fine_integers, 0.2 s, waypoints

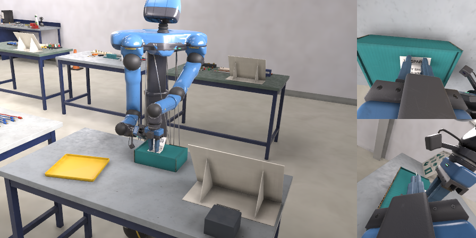R 501 -170 136, 66 75 0, 59 -52 62, 0. L 576 -200 92, 0 0 -100, -73 -68 0, 27. Base. Camera 2232 -647 894, -89 31 -34, 32 95 4
50120,-17041,13645,-15483,-14671,-21220,15,57555,-19970,9206,-28805,12484,70,2670,0,0,0

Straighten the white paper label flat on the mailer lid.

50071,-16934,13771,-15414,-14668,-21240,30,57678,-19903,8121,-28835,12532,-33,2654,-14,1,-6
